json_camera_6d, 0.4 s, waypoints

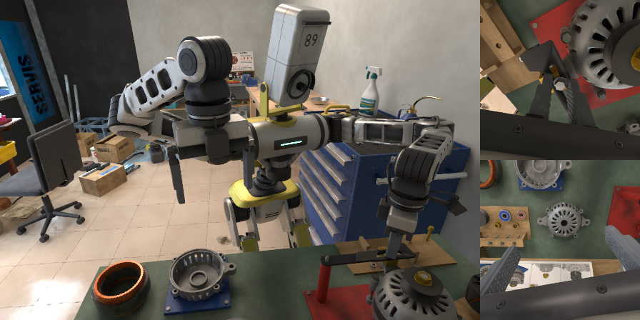R -43 48 455, 3 91 42, 94 -17 29, 110. L 344 200 589, 3 91 42, -55 37 -75, 20. Base. Camera 594, -3 -91 -42
{"right": {"position": [-0.043, 0.048, 0.455], "rotation": [-0.339, -0.389, 0.857, 0.940, -0.171, 0.294], "gripper": 0.110}, "left": {"position": [0.344, 0.200, 0.589], "rotation": [0.834, 0.211, -0.509, -0.550, 0.368, -0.749], "gripper": 0.020}, "base": [0.000, 0.000, 0.000]}

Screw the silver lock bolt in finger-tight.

{"right": {"position": [-0.043, 0.048, 0.455], "rotation": [-0.339, -0.389, 0.857, 0.940, -0.171, 0.294], "gripper": 0.110}, "left": {"position": [0.344, 0.199, 0.588], "rotation": [0.961, 0.090, -0.261, -0.274, 0.414, -0.868], "gripper": 0.002}, "base": [0.000, 0.000, 0.000]}
